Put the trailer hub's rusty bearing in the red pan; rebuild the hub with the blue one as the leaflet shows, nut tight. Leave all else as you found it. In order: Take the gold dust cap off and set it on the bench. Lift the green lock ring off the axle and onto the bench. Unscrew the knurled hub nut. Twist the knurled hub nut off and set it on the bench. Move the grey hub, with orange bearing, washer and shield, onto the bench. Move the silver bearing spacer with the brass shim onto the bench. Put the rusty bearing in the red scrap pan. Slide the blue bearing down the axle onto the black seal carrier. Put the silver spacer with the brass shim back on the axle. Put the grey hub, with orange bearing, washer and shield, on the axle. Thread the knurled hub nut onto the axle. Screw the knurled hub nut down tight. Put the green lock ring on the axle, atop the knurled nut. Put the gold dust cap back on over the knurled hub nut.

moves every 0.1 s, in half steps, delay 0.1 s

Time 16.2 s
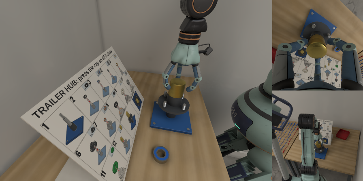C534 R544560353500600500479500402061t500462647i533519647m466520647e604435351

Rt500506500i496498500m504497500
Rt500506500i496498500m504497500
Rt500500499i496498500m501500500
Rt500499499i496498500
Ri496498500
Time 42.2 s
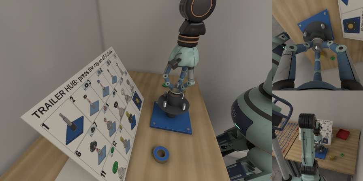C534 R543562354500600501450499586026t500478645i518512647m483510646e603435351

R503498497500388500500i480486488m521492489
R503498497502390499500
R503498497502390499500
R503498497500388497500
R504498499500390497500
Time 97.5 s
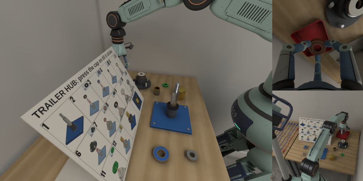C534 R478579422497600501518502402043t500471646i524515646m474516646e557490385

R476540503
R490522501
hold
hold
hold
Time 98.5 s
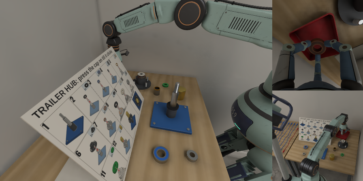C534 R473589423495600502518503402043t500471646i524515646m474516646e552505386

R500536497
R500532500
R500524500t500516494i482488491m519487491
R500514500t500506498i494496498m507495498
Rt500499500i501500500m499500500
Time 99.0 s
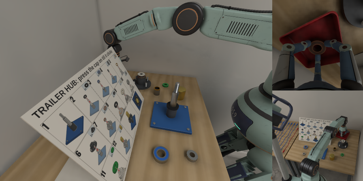C534 R473597422495600502518503402043t500471646i525515646m473516646e552509386

Rt500497500i502502500m497502500
Rt500496500i504502500m496502500
Rt500494500i506503500m495502500
Rm498501500
hold
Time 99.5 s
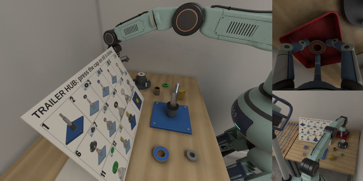C534 R473597422495600502518503402055t500464646i530518646m468518646e552510386

hold
hold
hold
Ri501500501
R500502500
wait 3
R503480500
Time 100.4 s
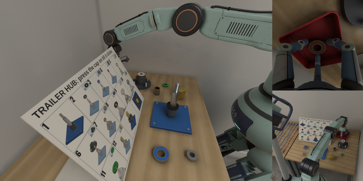C534 R473597422495600502518503402058t500463646i532518647m468519646e552510386

R503458500
R504448499
R510450496
R529448493
R550446488m499500500
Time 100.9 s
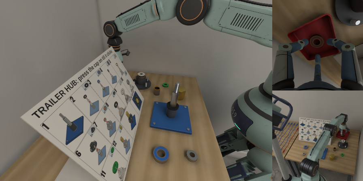C534 R476585422495600502518503402058t500463646i532518647m468519646e555496385

R571442480
R581444474499500498500
R583446467
R585448463t500499500
R583450459499498496500
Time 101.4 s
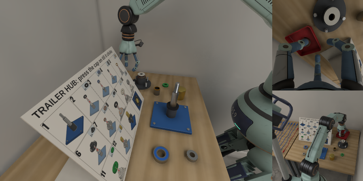C534 R497570414494600502518503402059t500462646i532518647m467519646e569465378

R581454453
R577456448
R576456441
R572458437
R567462431
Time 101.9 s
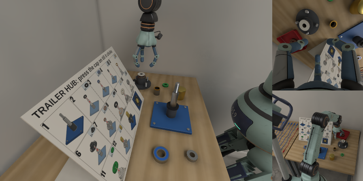C534 R516559401495600502518503402059t500462646i532518647m467519646e583449370

R562466425499500496500
R556470419t500499500i501501499m499501500
R549472414
R543476409i501501500
R533484404497500497500
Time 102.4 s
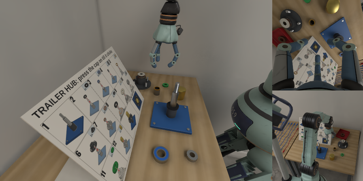C534 R533550377497600502518503402061t500461646i533519646m467519646e603435356

R526490400i501501500m499500500
R515496396
R507502396
R500510397
R492518397496498498500t500499500i501500500m499501500
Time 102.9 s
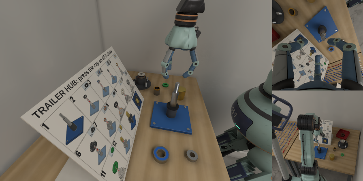C534 R538549352498600502518503402063t500461646i534520646m466519646e609433351

R484528400
R478536402
R473546406
R472556413
R470566420497500500500
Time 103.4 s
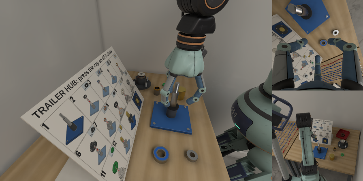C534 R533560324499600501519502402064t500460646i535520646m465520646e595438343

R469574429
R471584440499500498500
R475588453t500499500
R479588468
R487580479
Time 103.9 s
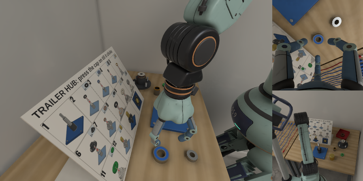C534 R527582310500600501519501402065t500460646i535520646m465520646e577452332

R492562488
R496542495498500501500
R499522498
hold
hold
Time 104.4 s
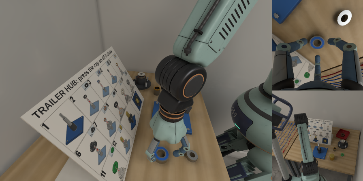C534 R526592309500600500519501402065t500459646i535520646m465520646e571457330

hold
R503516500
R503532500
R501532502
R500524500
hold
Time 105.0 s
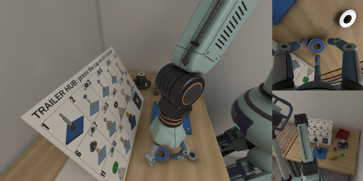C534 R526597309500600501519501402065t500459646i535520646m465520646e569460329

R500504500
hold
Rt500504500i496498500m504498500
hold
Rt500504500
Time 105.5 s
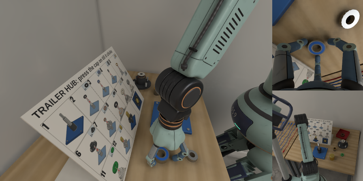C534 R526599309500600500519501402059t500462646i532519646m468519646e568461329

Rt500504500i496498500m504498500
Rt500504500i496498500m504498500
Rt500504500i496498500m503498500
Rt500504500i496498500m503498500
Rt500499500i496498500m503498500
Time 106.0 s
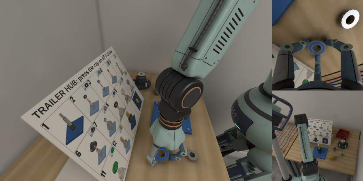C534 R526599309500600500519501402049t500467646i528516646m472517646e568461329

Rt500499500i496498500m500499500
Rt500501500i500499500
Rt500510497i490494496m510494496
Rt500518494i480489491m521488491
Rt500523491i474485486m527485486
Rt500521492
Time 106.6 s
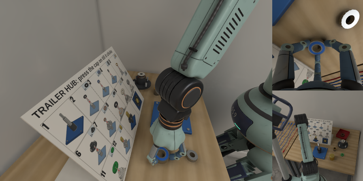C534 R526599309500600500519501402043t500469646i524514646m473515646e568461329

hold
Rm526484487
Ri475487487
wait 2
R500492500
R500486500
R500480500
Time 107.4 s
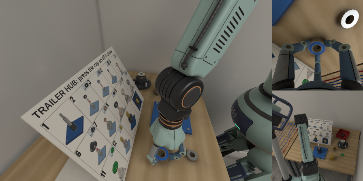C534 R526598309500600500519501402043t500470646i524514646m474515646e568461329

R501472502
R505454509
R509438519
R515426535
R520418547
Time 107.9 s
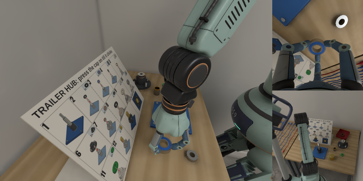C534 R528586312499600500519500402043t500470646i524514646m474515646e574454332

R522416555
R524418561
R527422567
R527424570
R529426573i474488487
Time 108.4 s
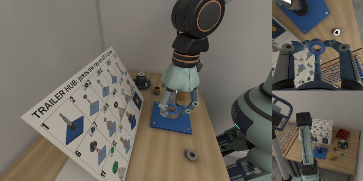C534 R534564328499600500519500402043t500470646i524514646m474515646e592440343

R531432574
R528442574
R528454571
R524472561
R518494548
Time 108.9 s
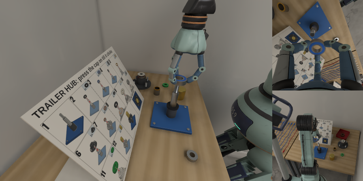C534 R542548347499600500519500402043t500470646i523514646m473515646e610433350

R511514530
R505524514
R501518507
hold
hold
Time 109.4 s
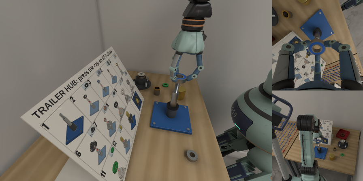C534 R544552353500600500519500402043t500470646i523514646m473515646e611432351

R502500499
R502502499
R500518500
R501534502i475488487m527486487
R501544502
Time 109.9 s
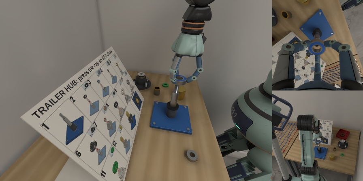C534 R544554353500600500519500402043t500470646i523514646m473515646e610433351

R500548500
R500552500
R500552500
R500550500
R503550500
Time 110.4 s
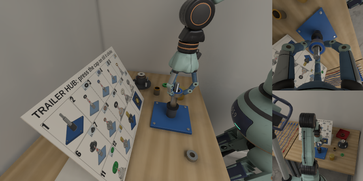C534 R544568353500600500519500402043t500470646i523514646m473515646e600436351

R501550502
R500548500
R502536499
R502526499t500515494i481490491m521489491
Rt500505499i493497498m508496498
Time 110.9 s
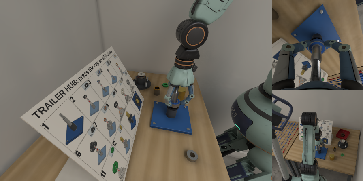C534 R544580353500600500519500402043t500470646i523514646m473515646e589442352

R501504502t500499500i501501500m499500500
Rt500497500i503502500m498501500
Rt500495500i504502500m496502500
Rt500490500i511506500m492505500
Rt500492500i509505500
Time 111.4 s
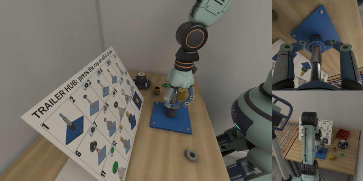C534 R544581353500600500519500402055t500464646i529517646m468518646e588443352

Rt500496500i507503500m496502500
Rt500499500
hold
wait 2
R500478500
R500452500
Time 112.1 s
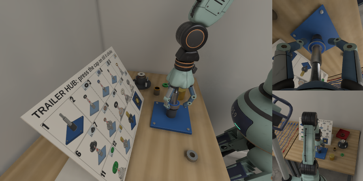C534 R544581353500600500519500402066t500459646i535520646m464520646e589442352

R502428499
R502412499
R500408500
R498416501i499500500m501500500
R498434507t500504499i494497499m506497499
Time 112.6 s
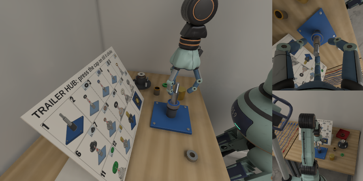C534 R544562353499600500519500402066t500459646i535520646m464520646e604435351

R496456517t500500501i500500501m501500500
R489484539t500507499i492495498m509495498
R485508561t500501501i500500501m500500501
R481528578t500506499i492495499m508496499
R479542588t500499501i501500501m499501501
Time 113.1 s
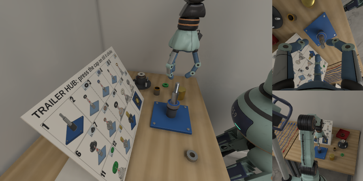C534 R542552361500600500519500402054t500464646i530517646m470517646e609433352

R479554591t500500501
R479562591t500499500i501501500m499500500
R480568584t500502500m500500501
R482574577t500501500i500501500
R483578566t500506498i493496498m507496498
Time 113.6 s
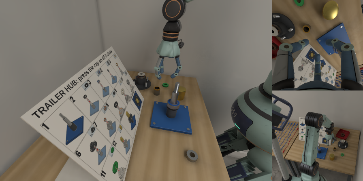C534 R537567385500600499519499402053t500464647i529517646m470517646e593441362

R487576552t500503500i498499501m502499500
R492564531t500507498i493496498m508495497
R496548514t500498501i501500501m499500501
R500526503t500499501i502501501m498501501
R500510500
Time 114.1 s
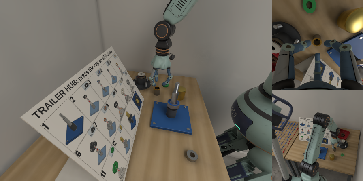C534 R534585397500600500519500402041t500470645i524514645m476514645e580452372

hold
R500500500
R500502500
R500512500
R500524500
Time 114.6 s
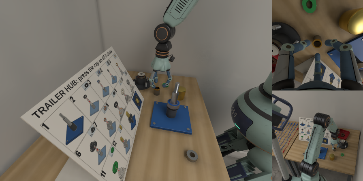C534 R534587397500600500519500402047t500468647i527516647m473516647e579453373

R500532500
R500532500
R500526500
R500518500
R500510500
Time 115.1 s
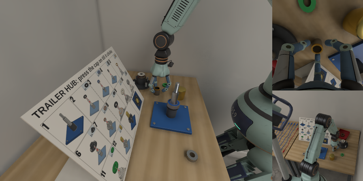C534 R534595397500600500519500402047t500468647i527516647m473516647e575458375

hold
hold
Rt500505500i495497500m505497500
hold
Rt500505500i495497500
Rt500505500i495497500m505497500
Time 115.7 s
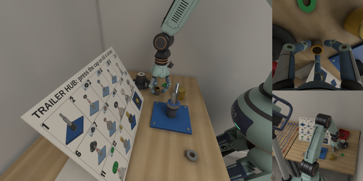C534 R534595397499600500519500402039t500473647i523514647m476513647e574458375

Rt500505500i495497500m505497500
Rt500505500i495497500m505497500
Rt500501500i495497500m501500500
Rt500504499i495497498m505497498
Rt500510495i488493493m513492493
Rt500513494i485491491m517490491
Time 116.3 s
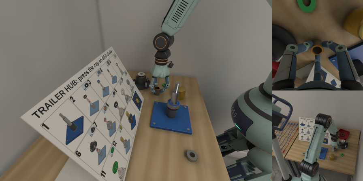C534 R534595397500600500519500402030t500476647i519511648m479512647e574458375

Ri486492492m516491492
hold
hold
R500494500
R500488500
R500480500
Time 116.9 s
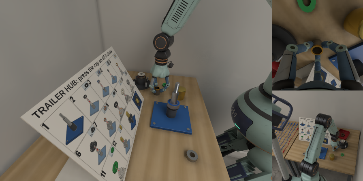C534 R534595397500600500519500402028t500478646i518510646m480511646e575458375

R500474500
R502458496
R504444489t500513494i484491491m517489491
R504428478t500515493i482490490m519488490
R508418466t500516493i480489489m521487489
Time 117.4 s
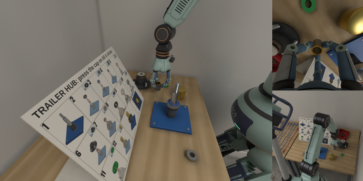C534 R534585396499600500519500402028t500478646i518510646m480511646e580452372

R510416454
R512420444
R515424436
R516428430
R516434427
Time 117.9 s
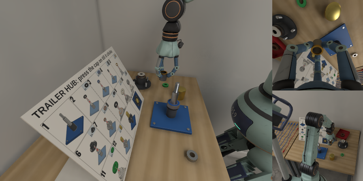C534 R538561381499600501519501402027t500478646i518510646m481511647e599437358

R516438425
R518446420
R516454422
R516470430
R512486444
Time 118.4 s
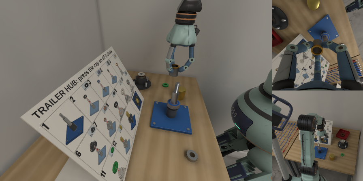C534 R542547360499600501519501402027t500478646i518510646m481511647e613432351

R507504462
R503516479
R502514493
hold
R500500500
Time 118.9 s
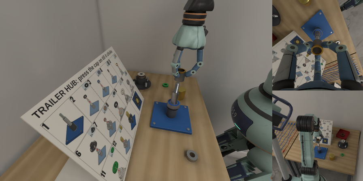C534 R544548353500600500519501402027t500478646i518510646m481511647e613432351

hold
R499504498
R500520500
R501538502
R501548502
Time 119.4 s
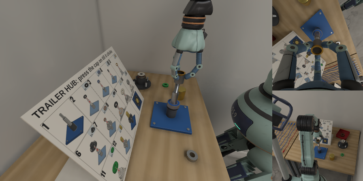C534 R544551353500600500519500402027t500478646i518510646m481511647e612432351

R501554502
R500556500
R500556500
R500554500
R503552500
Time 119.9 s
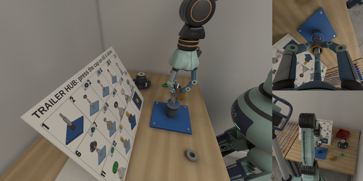C534 R544568353500600500519500402027t500478646i517510646m480511647e599437351

R503542500
R503530500t500512495i486491493m516490492
R503516500t500504499i495497498m506497498
Rt500499500i501501500m499501500
Rt500497500i503502500m498502500
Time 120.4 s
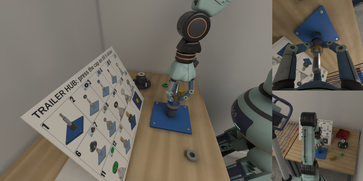C534 R544574353499600500519500402029t500477647i518511646m479511647e593439352

Rt500495500i504502500m496502500
Rt500491499i509505500m493505499
Rt500493500
Rt500496500m496503500
Rm499501500
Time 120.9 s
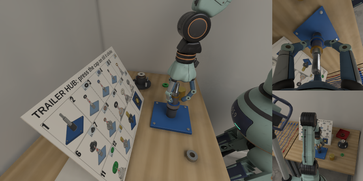C534 R544575353500600500519500402047t500468646i526516646m472516646e593440352

hold
hold
R500480500t500499500i502500500m499500500
R500456500
R500436500
R500426500
